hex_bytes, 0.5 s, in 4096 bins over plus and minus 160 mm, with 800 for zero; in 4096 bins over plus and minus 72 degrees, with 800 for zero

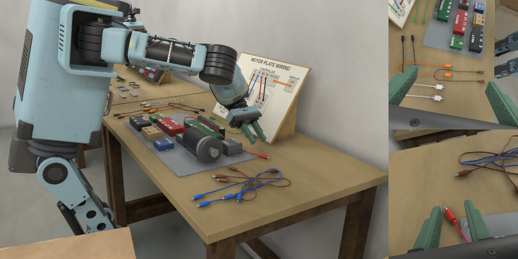R 211 452 1110, 42 58 -70, -85 -2 -52, 33. L -267 223 1714, 33 71 -62, -88 0 -47, 100. Base. Camera 518, 0 35 94, 100 0 0

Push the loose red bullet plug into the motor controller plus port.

74B7FA8FB7FE80C80CB2C800800800800800800174800800800
